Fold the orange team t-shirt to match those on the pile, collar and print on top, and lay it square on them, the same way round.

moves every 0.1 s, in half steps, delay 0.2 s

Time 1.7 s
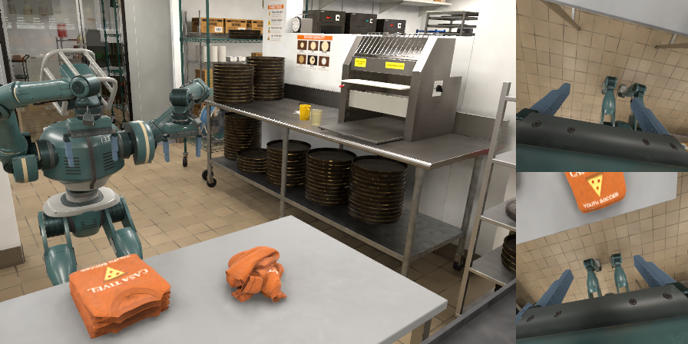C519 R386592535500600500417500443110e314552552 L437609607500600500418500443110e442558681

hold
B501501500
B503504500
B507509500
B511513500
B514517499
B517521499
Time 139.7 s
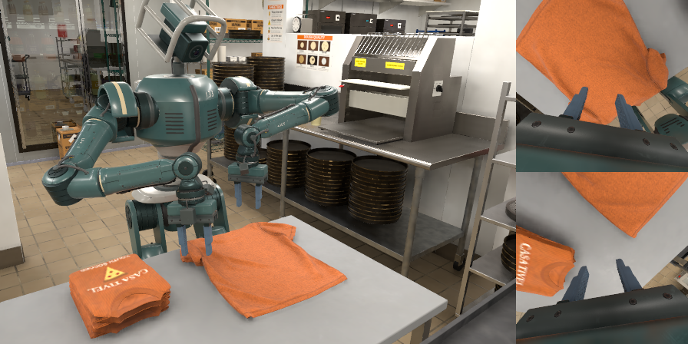C519 R468629474510598484598488486051e388589483 L498625540504600495405505532050e557551581

hold
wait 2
R499508502 L500508500
R499516502e497514500 L500516500
R497520500e497522500 L500520500
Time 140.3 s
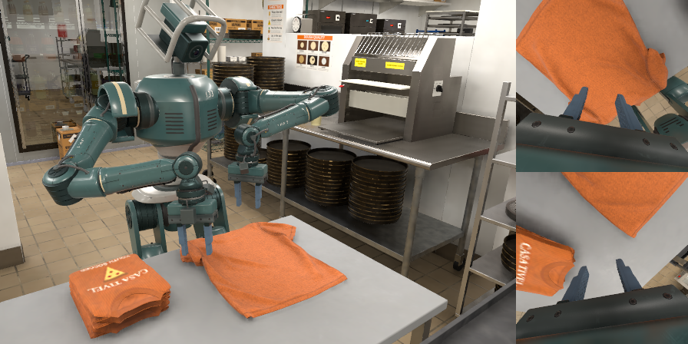C519 R468629474510598484598488486051e389589483 L498625540504600495405505532050e557551581

R500514500 L500514500
hold
R500500500
hold
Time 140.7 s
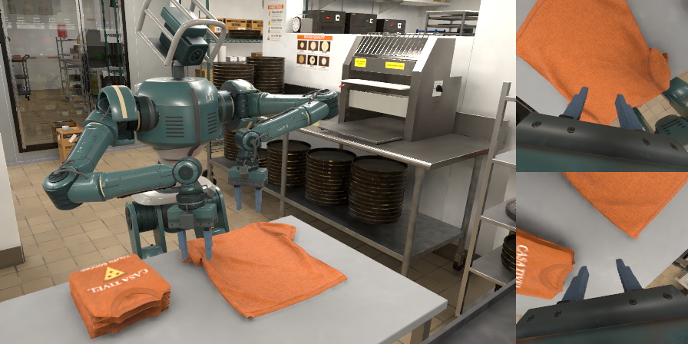C519 R468632474510598484598488486051e389592483 L498628540504600495405505532050e557554581

hold
B499500500
B492503500
B483506500
B480506500
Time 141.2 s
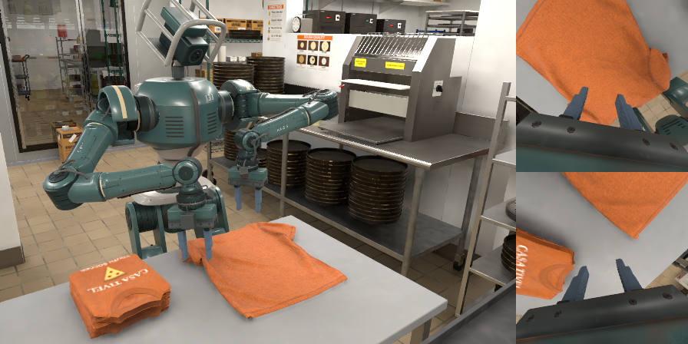C519 R468632474510598484598488486051e389592484 L498628540504600495405505532050e557554581

B487504500
hold
hold
hold
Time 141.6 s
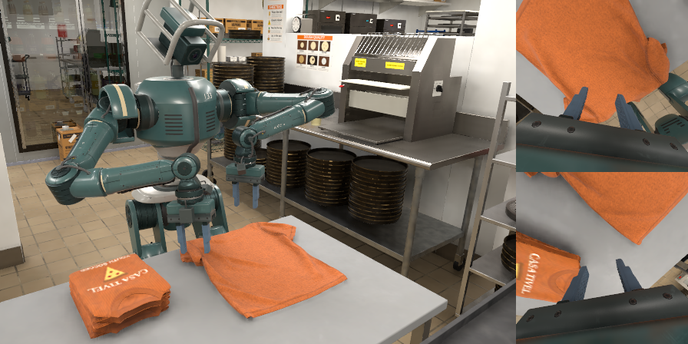C519 R466632481510598484598488486051e387592490 L496628548504600495405506532050e555554588

hold
hold
hold
R518510493497488500494 L475510490502486501494
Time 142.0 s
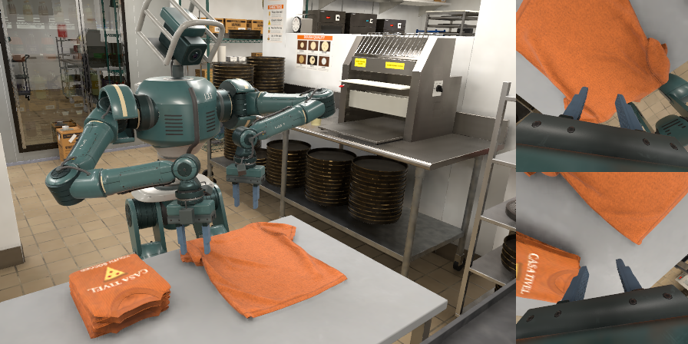C519 R466632480510598484598488486051e387592490 L496628547504600495405505532050e555554588

R535520487495476504500 L449522481502470501500
R542524482494472505500 L438526475500464503500
R542524482493472502500 L440526474500464503500
R542522485493472502500 L440524476500464503500
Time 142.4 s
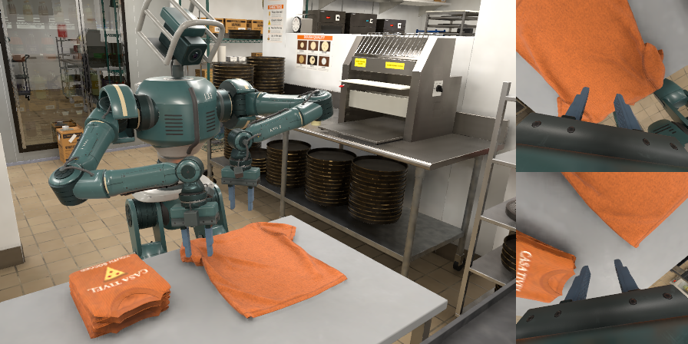C519 R470634479510598483599489495045e390592490 L491631545504600496403505522044e552556582

R542524485493472502500 L437524477500464503500
R543522483493472502500e518502503 L440526476500466503500e451522452
R543522483493472502500 L440526476500466503500
R543522483494474505500 L440526476502464504500
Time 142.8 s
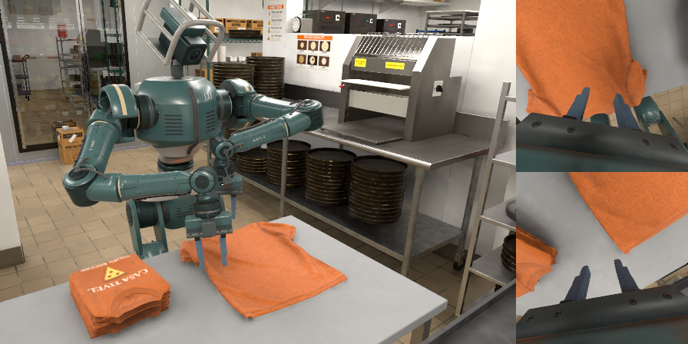C519 R479639476512598481598491516045e398592490 L478636539503600497400503495044e542562570

R542524485494472505500 L440524476502464504500
R542524485493472502500 L440524476500466503500
R542522485493472502500 L438524475500466503500
R542522485493472502500 L440526476500464503500
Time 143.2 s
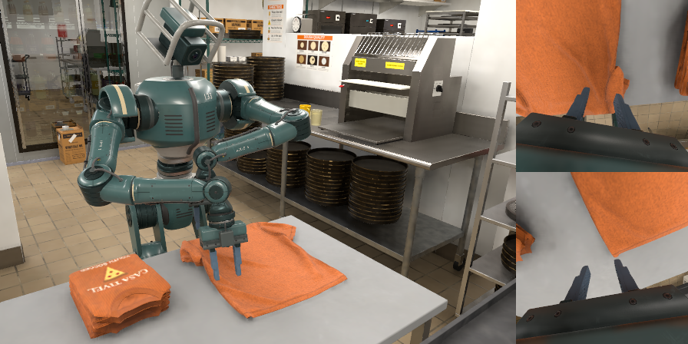C519 R488644472513597479593496536045e406592491 L465642534502600499405501469044e532567562

R539522485493474502500 L444524477500466503500e447524477
R526514490496484502500 L465514486500480500500e464510485
L488504496500494500500
hold
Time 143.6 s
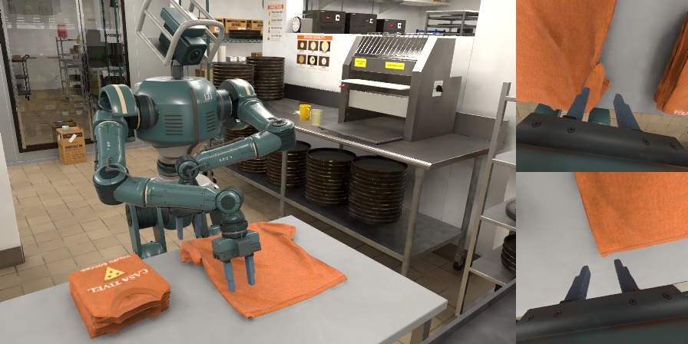C519 R497649469515596478584500554045e415592493 L453647529500600500416500446044e520574556

hold
R498522499 L496526499500500500497
R500544497 L492554501500500500493
R500556497 L489566501
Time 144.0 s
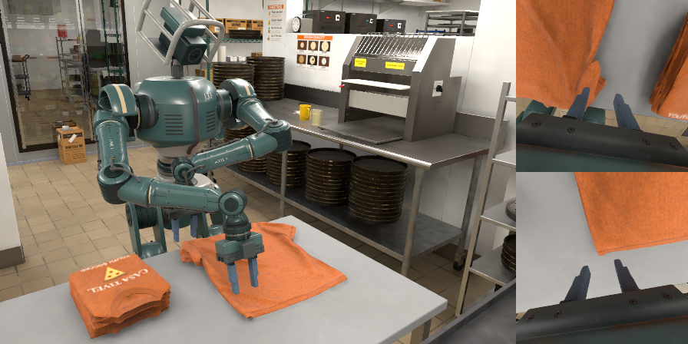C519 R498650468515596477582500557045e416592494 L451648529500600500417500444044e518574555

R500550497 L489562501
R500538500 L493546502
R500526500 L499530502
R500520500 L502522501
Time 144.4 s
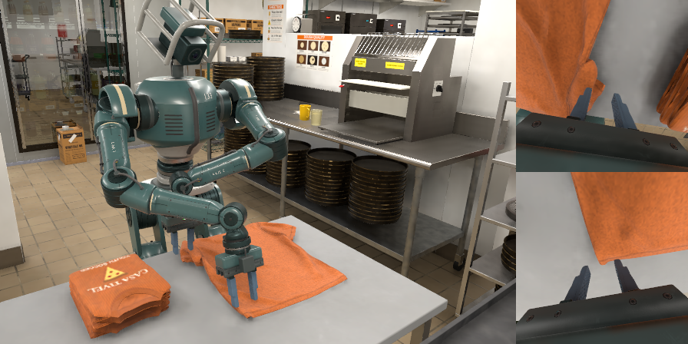C519 R498660468515596477583500556045e417596496 L449660529500600500417500444037e515582555

R500520500 L502520501e496504499
R500520500 L500520500
R500518500 L500518500
R500512500 L502514501
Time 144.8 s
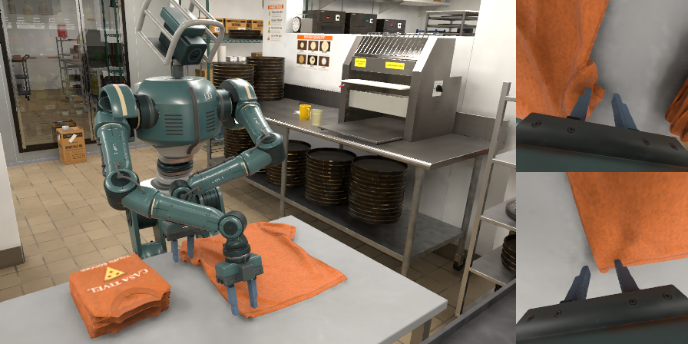C519 R498665467515596477583500556045e418598498 L449666529500600500417500444037e513584556

L502508501
hold
hold
L500496500
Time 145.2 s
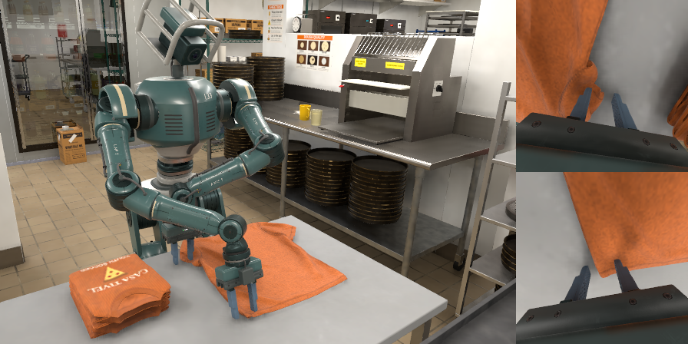C519 R498667467516596477583500556044e419599498 L449667529500600500417500444037e513585556

L500484500
L501474498
L500470497
L494480495
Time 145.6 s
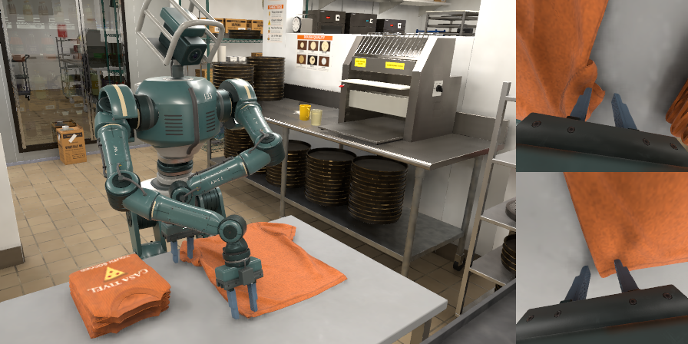C519 R498667467516596477583500556044e418599498 L449665529500600500417500444037e513584556

L488490493
L487496490
L487500490
L492508494
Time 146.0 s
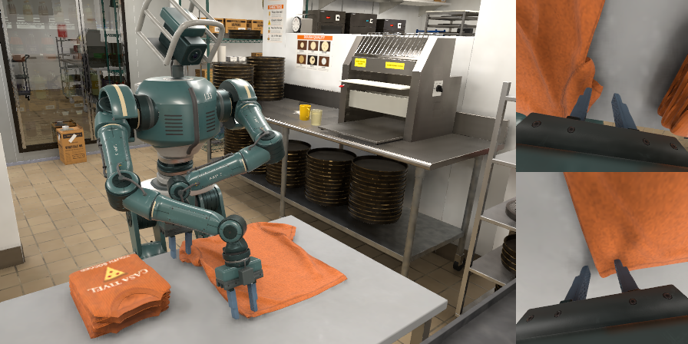C519 R498667467516596477583500556045e418599498 L447661528500600500417500444037e513582555

L497516498
L500520500
L502520501
L510514507
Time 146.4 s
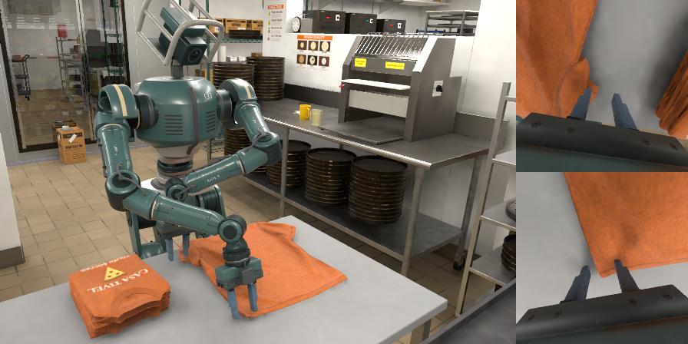C519 R498667467516596477583500556044e418599498 L446664527500600500417500444037e511584555

L519508512
L515510509e515496504
L508512503
L502510501
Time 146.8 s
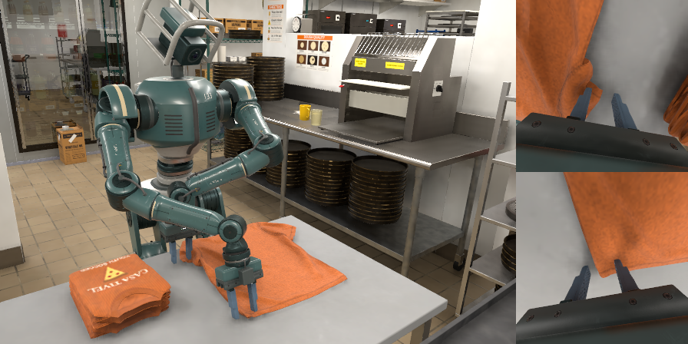C519 R498667467516596477583500556044e418599498 L448666529500600500417500444037e512585556

L500504500
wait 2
R499504502500500500494 L500504500500500500496
R502504501500500500489 L500504500500500500492
R503504502
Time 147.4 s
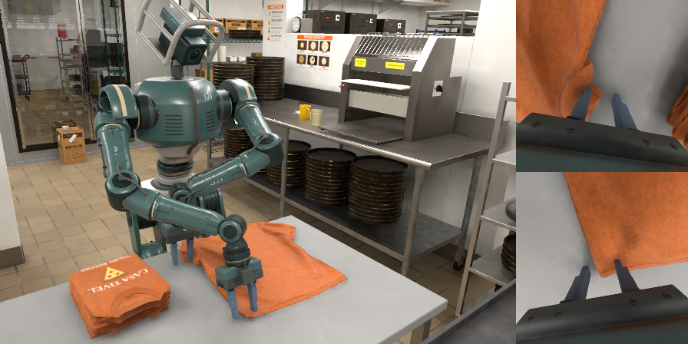C519 R498667467516596477583500556045e418599498 L448667529500600500417500444037e513585556

R502504501500500503492 L502504501500500500495
R502504501
R500504500500500500495 L500504500499500502496
R502504501500500500500 L500504500
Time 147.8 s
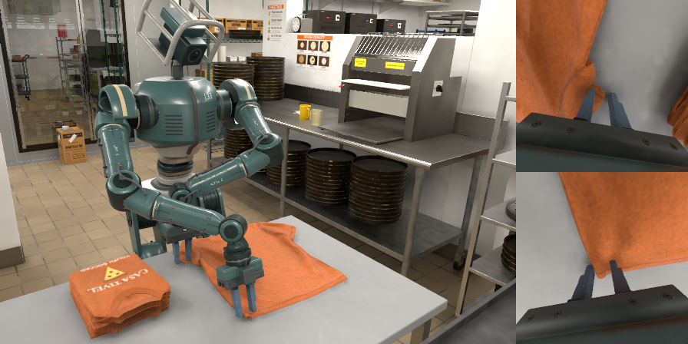C519 R499667468516596477582500557028e419599498 L449667529500600500417500444025e513585556

R502504501500502500494 L500504500500500500495
hold
R500504500500500503495 L500504500500500500496
R502504501
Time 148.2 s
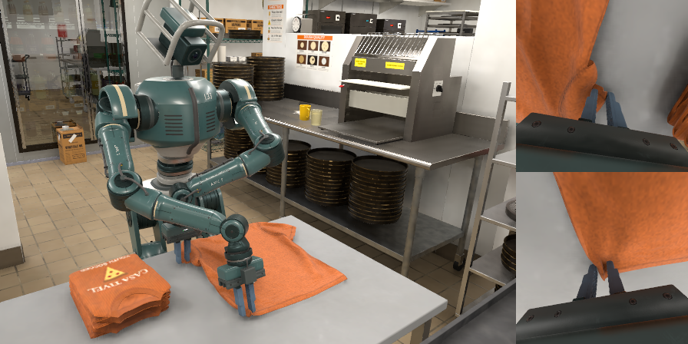C519 R500667469516596477583499556017e419599499 L449667529500600500417500444016e513585556

R502504501 L503504500
R502504501500500500500
hold
R499504502500500500494 L500504500500500500494
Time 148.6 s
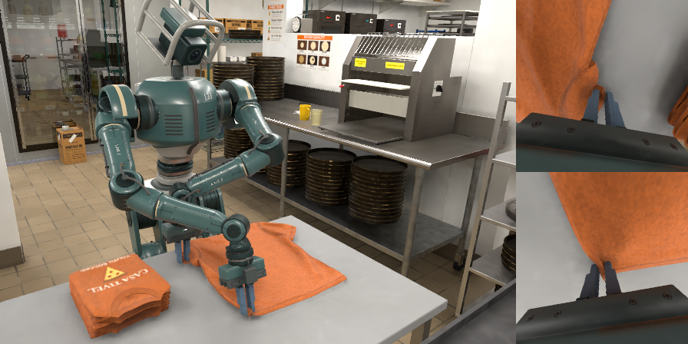C519 R500667469515596477582500557012e420599499 L449667529500600500417500444012e513585556

R499504502500500500494 L500504500500500500494
hold
hold
hold
hold
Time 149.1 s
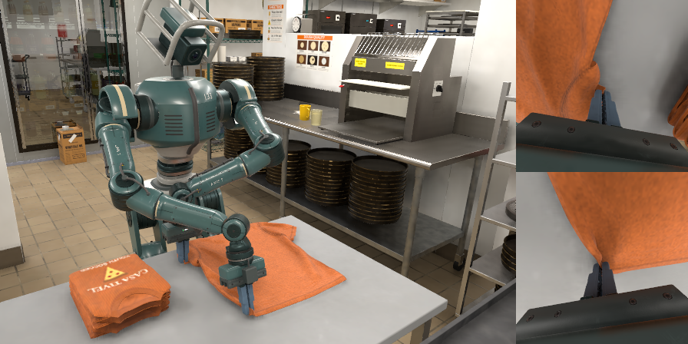C519 R500667469516596477582500557004e420599499 L449667529500600500417500444004e513585556

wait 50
R500500500 L496498499
R500498500 L490490500
R502496501 L487486500
R502492501 L487484500
R503492502 L484484501
R502492501 L482484501
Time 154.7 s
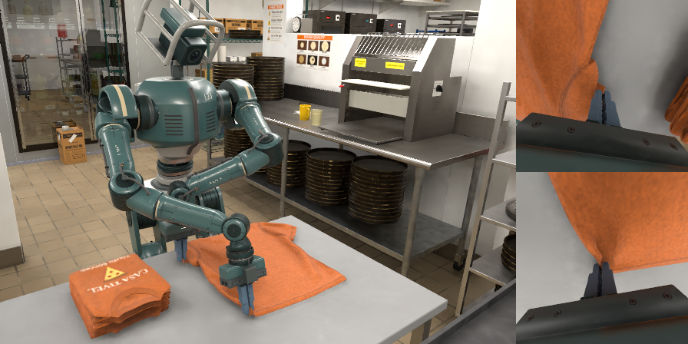C519 R500667469516596477582500557004e420599499 L447666529500600500417500444003e512584555

R503494502 L480486500
R502494501 L481486498
R503494502 L483486499
R502494501 L484488501
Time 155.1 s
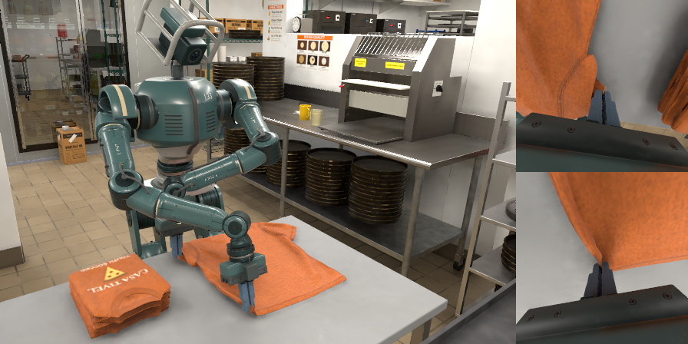C519 R501665469516596477582500557004e420598498 L444662529500600500417500444003e510583554

L489492501
hold
R500500500
hold
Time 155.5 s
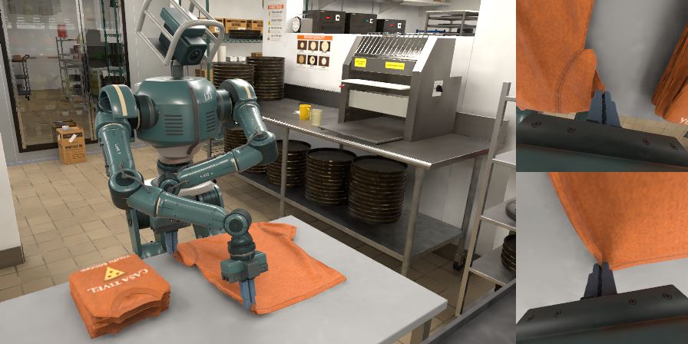C519 R501664470516596477582500557004e420597498 L440660529500600500417500444003e508583553

hold
R504492501499500502500 L508476503499500504500
R506484502 L517454508497500508500
R509480505498500503500 L526446512494500508500e551464509
R508480506 L528450516494498508500
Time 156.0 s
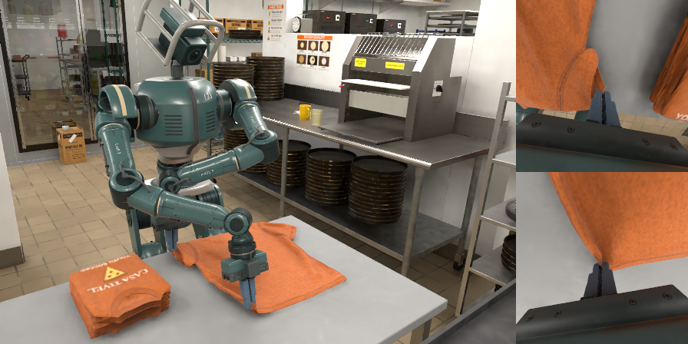C519 R502663470515596477582501557004e421597498 L441656530498600499417498444003e509582553

R510482507498500503500 L531454519495500509500
R512484507498500503500 L534458521495500509500
R514486508496500505500 L537460524494500508500
R514486508 L540464526494500508500
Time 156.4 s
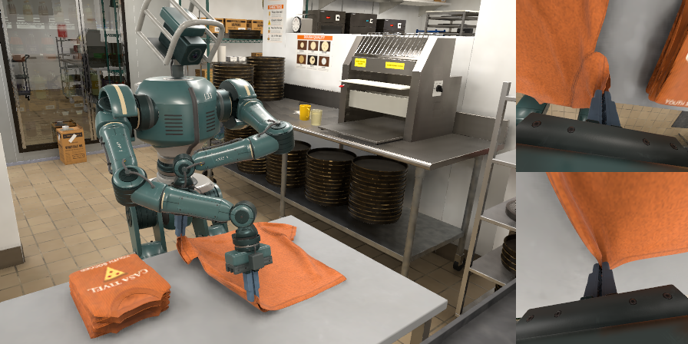C519 R504659471513596475582503557004e423595498 L447646533492600495418490444003e521575556

R515488509498500503500 L545470527494500508500
R517490511499500504500 L548476529495500509500
R519492512499500504500 L550482531497500508500e559484548
R519494512498500503500 L551486532495500506500e560484554
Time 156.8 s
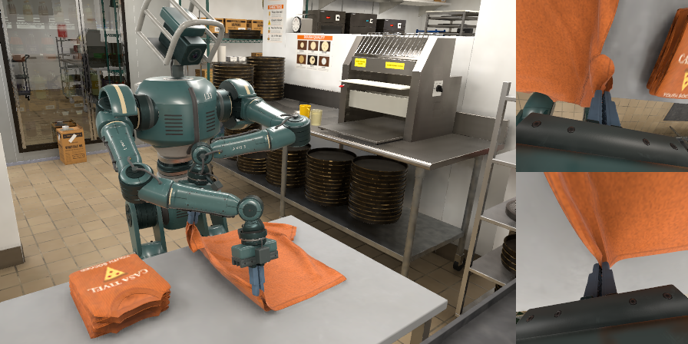C519 R507656473510596473582507557004e427593499 L456639539486598490419483445003e534571564

R517496511498500503500 L553492533494500508500e558490562
R517498511498500503500 L552498535495500509500
R519500512498500503500 L553504533495500509500
R519502512498500503500 L553510533495500506500
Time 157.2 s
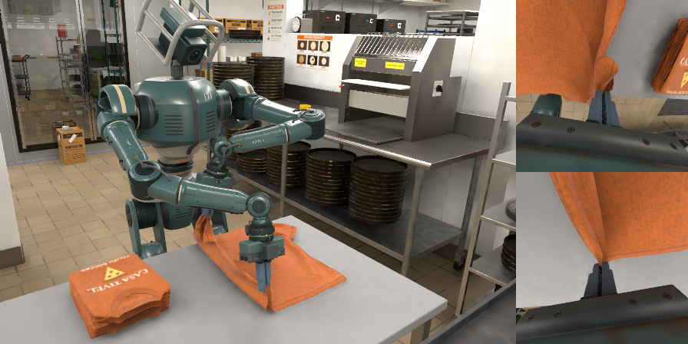C519 R511655476508596472582510556004e432592502 L467636546480597486420475445003e547569576

R517504511498500503500 L550516533495500506500
R517506511498500503500 L548520532494500508500
R517508511498500503500 L548526529494500508500
R517510511498500503500 L547532531497500508500
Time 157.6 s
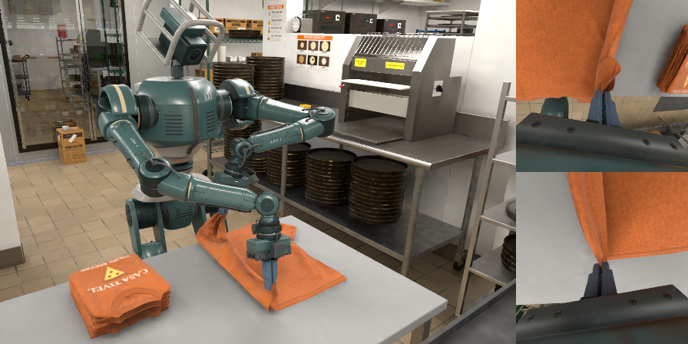C519 R515656478505595471582513556004e437591505 L478638553474595482421469447003e557570593

R514514511498500503500 L542536527497500508500
R513516510498500503500 L540540523494500508500
R512516507498500503500 L536544522494500508500e508506565
R511516506498500503500 L533548520494500508500
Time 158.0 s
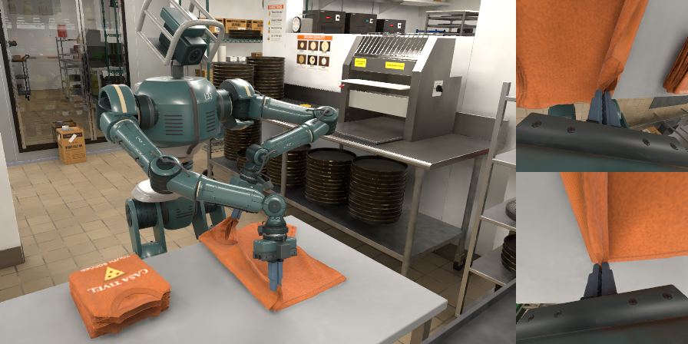C519 R518658480503595469581516556004e443591510 L487645559468592479424462448003e563573611

R509518505498500503500 L528550516494500508500
R508518503498500503500 L523554516494500508500
R508518503498500503500 L517554511495500506500
R505518504498500503500 L512552507495500506500
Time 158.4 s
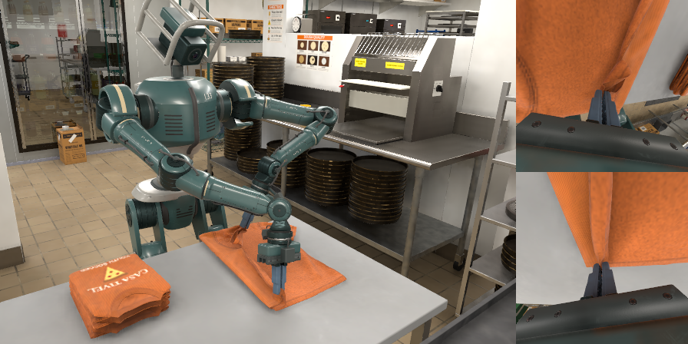C519 R520662482501595467581518555004e448591516 L494655563462589474426455450003e564575623

R503512502 L508534503
R500504500
hold
hold
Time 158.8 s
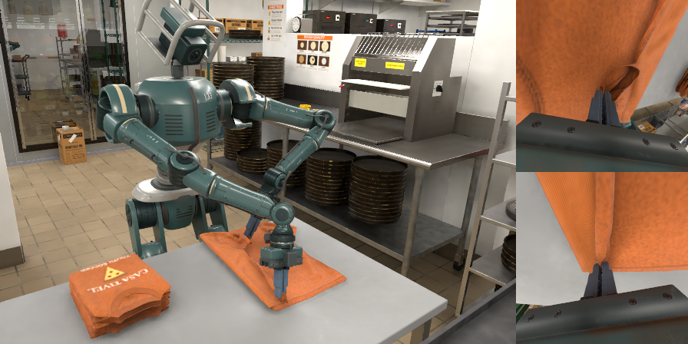C519 R521665482499594466581521555004e453591522 L496664564459587472428450451003e563579627

hold
hold
hold
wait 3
R503500502 L505500504498500503500
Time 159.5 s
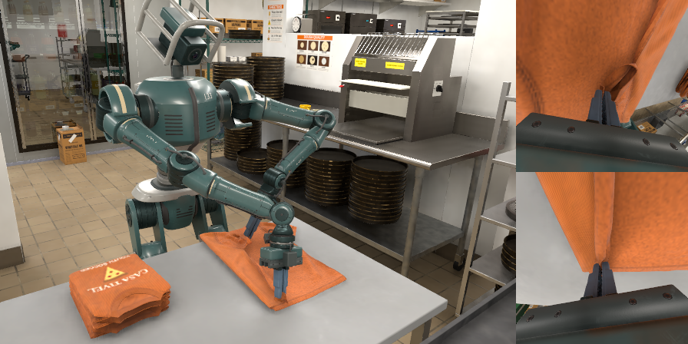C519 R521665482499594466581521555004e453591522 L496664564459587472428451451003e563579627

R505500504502500497500 L509500505
R508500506 L512502507499500504500
R506502505502500497505 L511500506499500504505
L508500503498498503500
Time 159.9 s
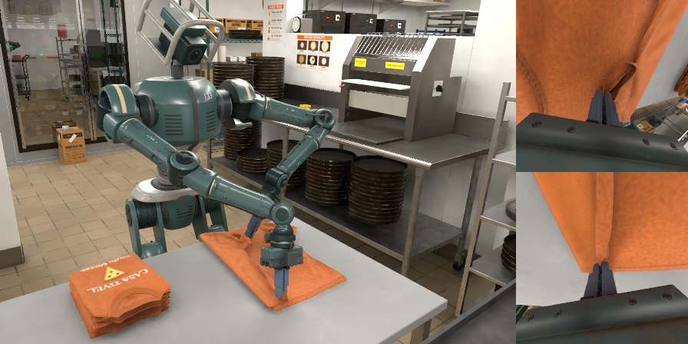C519 R522665483500594467581519555004e453591522 L497664565458586471429449452003e563578628

R502500501501500498506 L503500502499500502507
L500500500500500500500
R500500500500500500507 L498500499500500500506
hold
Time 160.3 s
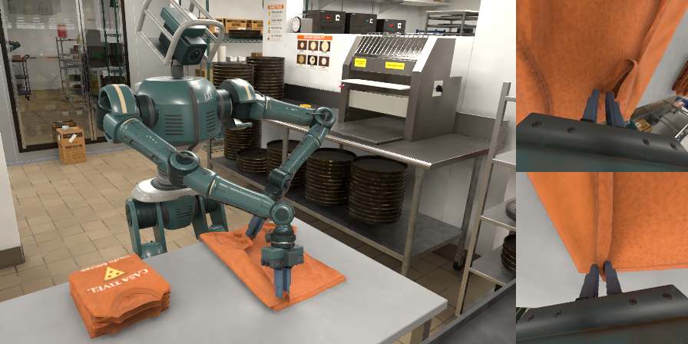C519 R522665483502595468581517556013e453591522 L499664566456585470430447452013e563577630

L502500501
R506500505502500494500 L508498506
R515498509505500491500 L517496511
R520498513507500490500 L519494515
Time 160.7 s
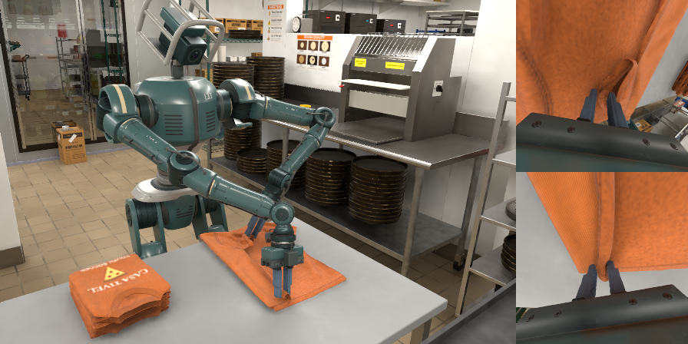C519 R523665483502595468581517556020e453591522 L499664566456585470430447452019e563577630

R523496516507500490500 L521494516
R520496513507500490500 L520494513
R517492513506500489503 L521492511501500498504
R510476513505500491500 L523474510507500490500
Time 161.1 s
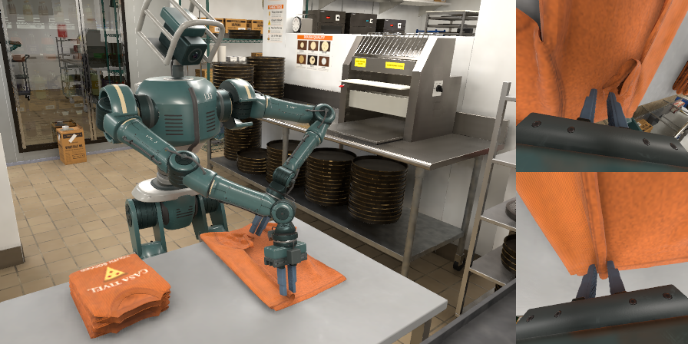C519 R527664486509596473582508556020e453591522 L503663569456585470430447452019e564574635

R499458512504500495505 L521454509512500481507
R491446511502500497500 L521444506514500478500
R490446513502500497504 L521442506514500478503
R493448512 L521444506516500479500
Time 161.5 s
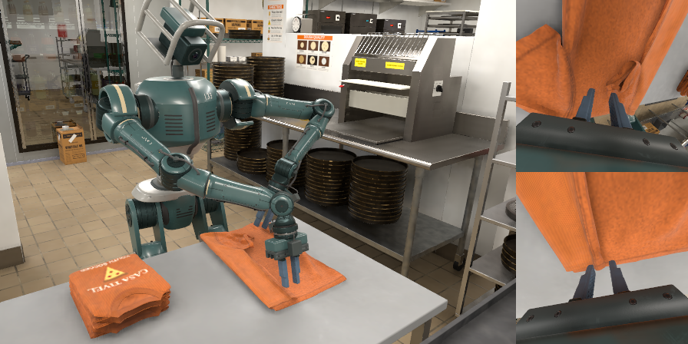C519 R528658489514596476583502556027e449591517 L507656571464590475426456449027e563571639

R494450511503500500500 L521446506516500479500
R495468506 L513466503510500487500
L504488501504500495500
R500500500500500500500 L500500500
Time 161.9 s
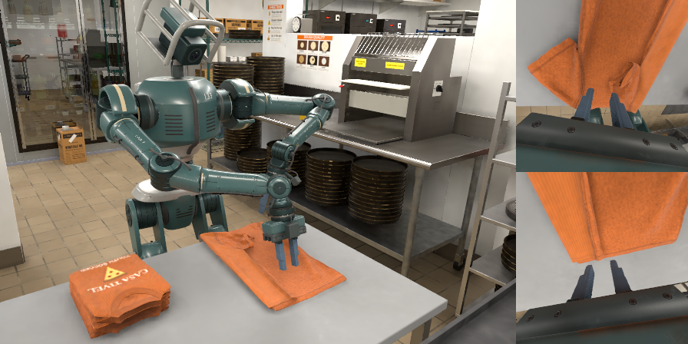C519 R527647491515596477583500556031e443589509 L512644572478596485421473446030e564566639

hold
hold
hold
R472496514502500501503 L514498478500500493503
R444492527505500504505 L530496455500500487506
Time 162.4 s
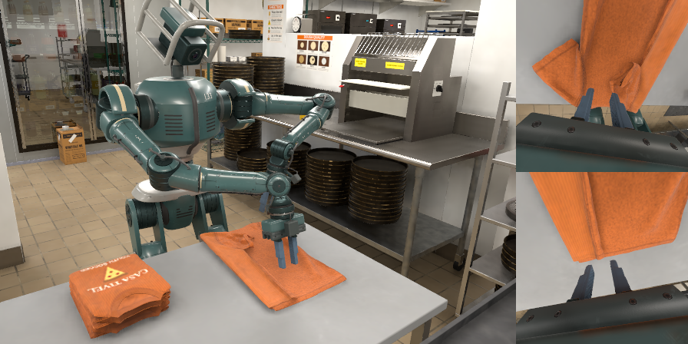C519 R526646491515596477583500556031e443588509 L512644572479597486420474445030e564565638

R428490531508500503500 L537496442502500484500
R430488532508500503503e440522469 L537496445502498484500
R429488533506500505500e444520474 L536496447502498484500
R428490535508500506503 L536496447502500484505
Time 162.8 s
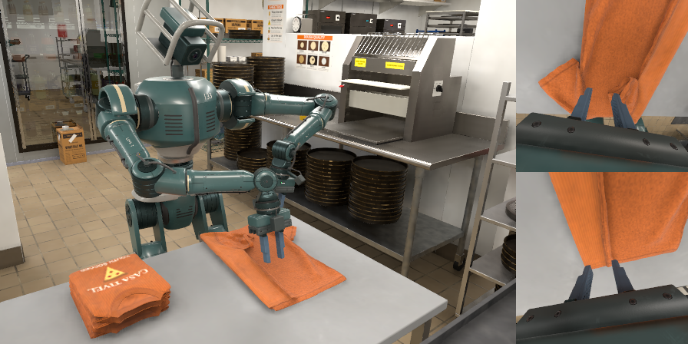C519 R515644496514597480583500556039e434591502 L518643563487598487418482445036e565564631

R429490533508500506500 L537496445502500484500
R430490532508500506503 L537494445499500484503
R430488532506500505500 L536494447499498484500
R432488533506500505500 L534496446499498484500e493490447
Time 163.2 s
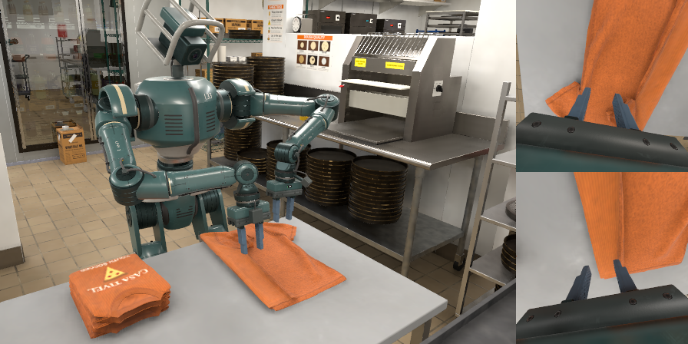C519 R500642503511598485582500557045e422594497 L526642552499599488417493444044e565563619

R443498532506500505500 L522502436499500489500
R457506530506500505500 L507506425496500492500
R462508529506500505500 L501510420495500496500
R462508529506500505500 L500510419492500497500
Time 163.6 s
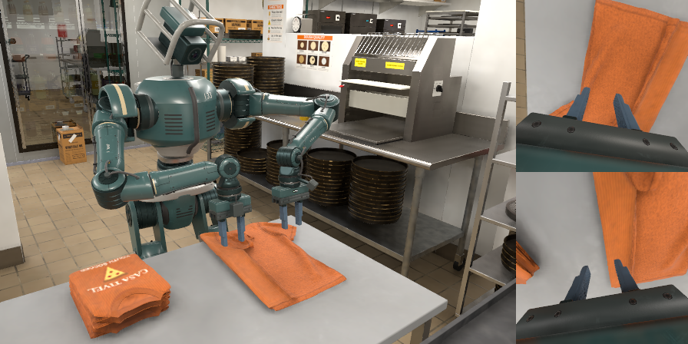C519 R487641510508599489582500557045e412596494 L532642539508599488417500444044e563561608

R462508529506500505500 L500510422492500497500
R464508530506500505500 L501508420494500495500e472510438
R465508529505500504500 L501510420494500495500e469508438
R465508529505500504500 L500510422494500495500e468510443
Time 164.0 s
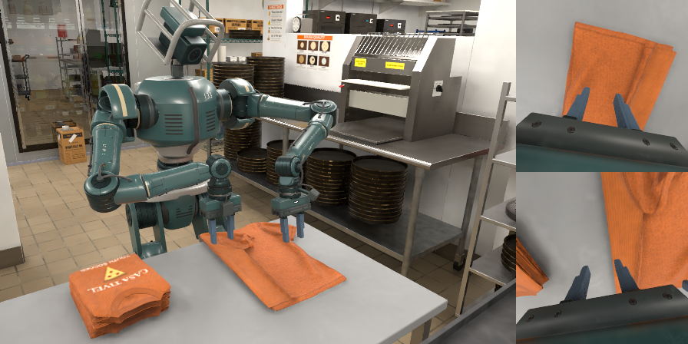C519 R479642517505600493582500557045e407598494 L532644521511598483417500444044e559564595

R462510529505500504500 L500510422494500495500e466514446
R464508528506500505500 L501508420492500497500e463516449
R465506529506500505500 L501508420492500497500e459516448
R466508527505500504500 L502510426494500495500
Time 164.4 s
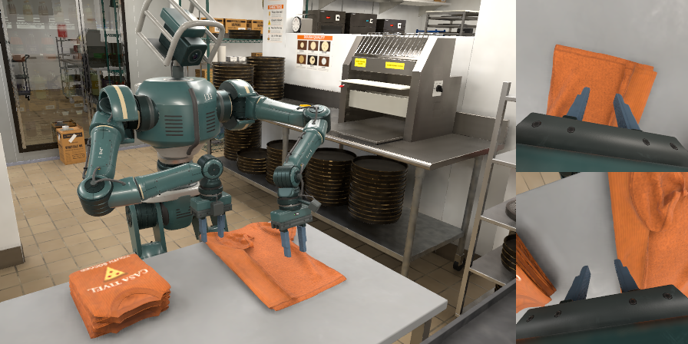C519 R471644523502600497582500557045e402601495 L532646504515597480418500443044e552567582

R479506517 L501506453
R492502507502500501500
hold
hold
